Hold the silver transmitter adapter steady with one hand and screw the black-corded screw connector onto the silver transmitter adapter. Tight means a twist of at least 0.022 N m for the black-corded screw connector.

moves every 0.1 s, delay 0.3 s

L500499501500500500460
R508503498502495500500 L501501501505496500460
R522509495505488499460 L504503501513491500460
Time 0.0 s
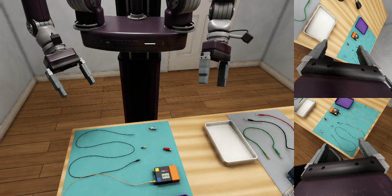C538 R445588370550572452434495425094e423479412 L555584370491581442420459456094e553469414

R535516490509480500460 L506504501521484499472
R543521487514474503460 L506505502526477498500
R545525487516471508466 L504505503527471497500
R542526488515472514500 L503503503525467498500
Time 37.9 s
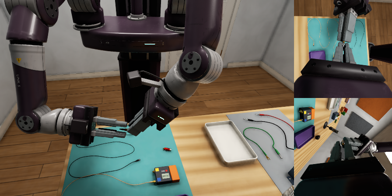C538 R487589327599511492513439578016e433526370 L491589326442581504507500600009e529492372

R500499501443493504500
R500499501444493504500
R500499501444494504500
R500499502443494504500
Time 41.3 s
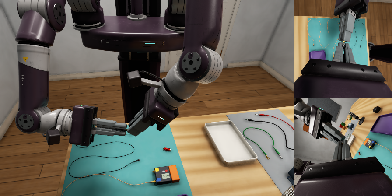C538 R487589327599511493487589457005e433530375 L491589326442581504507500600009e529492372

R501499500557506496500
R500500500556506497500
R500500501556506497500
R500499501557507497500
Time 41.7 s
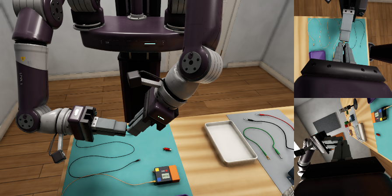C538 R487589327599511492492596528005e433528374 L491589326442581504507500600009e529492372

R501499501557507497500
R501499501556506496500
R501500501556506496500
R500500501557506496500
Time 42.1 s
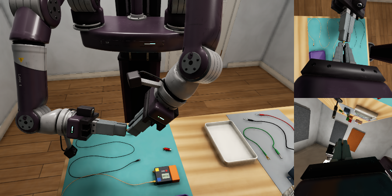C538 R487589327599511492502544590005e433527372 L491589326442581504507500600009e529492372

R500500501557507497500
R501499501556507497500
R501499501556506496500
R501499502557506496500
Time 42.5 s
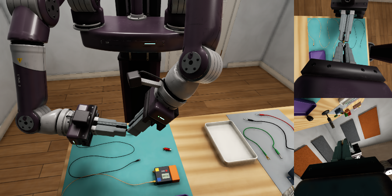C538 R487589327599511493511464593005e433526370 L491589326442581504508500600009e529492372

R500499501557507496500
R501499501557507496500
R501499501556506496500
R501499501553506496500
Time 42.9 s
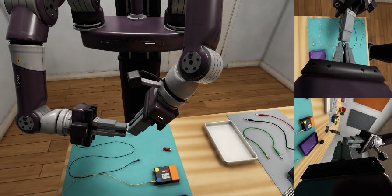C538 R487589327599512492513404525006e433524369 L491589326442581504508500600009e529492372

R501499501534504498500
hold
hold
R500499501500500500500
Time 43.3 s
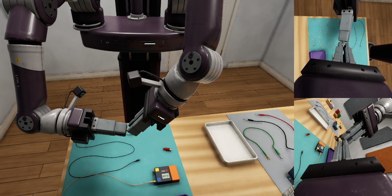C538 R488589327599511492507410456006e433524368 L491589326442581504507500600009e529491372

hold
hold
R501499501500500500515
hold
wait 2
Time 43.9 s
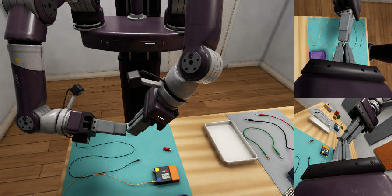C538 R487589327599512492506416446005e433524368 L491589326442581504507500600009e529492372

R498499502500500500510
R488498502
R478496503499500501500
R470495503497499506500
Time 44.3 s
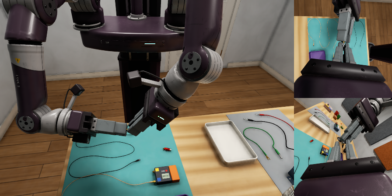C538 R488589327599512492506416446030e433524368 L491589326442581504507500600009e529492372

R468495504495498511500 L500501502
R470495503495497515500 L501511504
R474495503495497516500 L503523507500499499500
R476495502494497516500 L506533514500499498500
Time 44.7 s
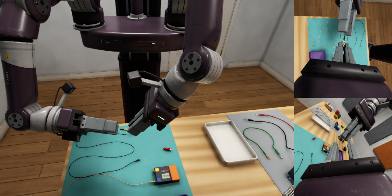C538 R478588328598517493511415448030e426519369 L491589326442581504507500600009e529492372

R476495502494497516500 L509538524500499497500
R477494503495498514500 L511536532499499496500
R479494503496498512500 L513532538499498496500
R482494503497498509500 L514529541500498496500
